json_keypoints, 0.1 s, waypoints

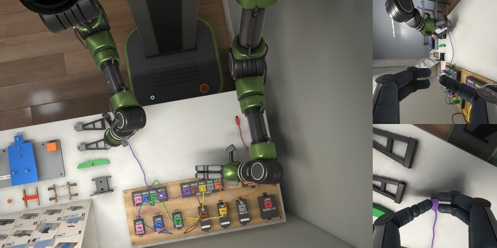R 363 -228 14, 0 0 -100, -47 88 0, 7, tips 0 -13 127, 12 12 130, -12 12 130. L 525 3 155, -16 -95 -25, 9 24 -97, 14, tips 0 16 130, 12 -15 130, -12 -15 130. Base. Camera 461 -22 1401, -7 2 -100, 18 98 0
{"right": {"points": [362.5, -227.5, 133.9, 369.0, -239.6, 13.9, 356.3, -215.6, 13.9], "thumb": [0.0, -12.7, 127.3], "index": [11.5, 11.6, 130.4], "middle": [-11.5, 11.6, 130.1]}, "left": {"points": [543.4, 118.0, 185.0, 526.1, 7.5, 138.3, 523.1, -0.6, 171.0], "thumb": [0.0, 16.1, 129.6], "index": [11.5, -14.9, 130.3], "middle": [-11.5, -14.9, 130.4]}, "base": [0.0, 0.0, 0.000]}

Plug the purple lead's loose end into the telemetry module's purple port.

{"right": {"points": [362.8, -227.5, 135.5, 367.5, -236.4, 15.5, 358.1, -218.8, 15.5], "thumb": [0.0, -5.5, 123.6], "index": [11.5, 4.6, 127.1], "middle": [-11.5, 5.3, 127.0]}, "left": {"points": [542.6, 118.8, 185.7, 525.6, 8.6, 138.3, 522.3, 0.2, 171.4], "thumb": [0.0, 16.3, 129.7], "index": [11.5, -15.1, 130.5], "middle": [-11.5, -15.2, 130.5]}, "base": [0.0, 0.5, 0.000]}
